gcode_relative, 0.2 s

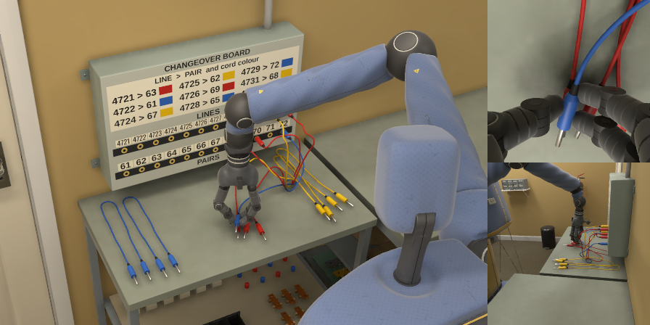R 781 -96 36, -10 4 -99, -38 -92 0, 8, tips 0 -16 175, 15 16 177, -15 13 177. Base. Camera -484 616 1312, 69 -40 -60, -48 -88 3

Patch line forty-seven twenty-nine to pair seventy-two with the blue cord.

G91 G1 X1.7 Y-1.5 Z28.9 A0.0 B0.0 C-4.9 S0.0
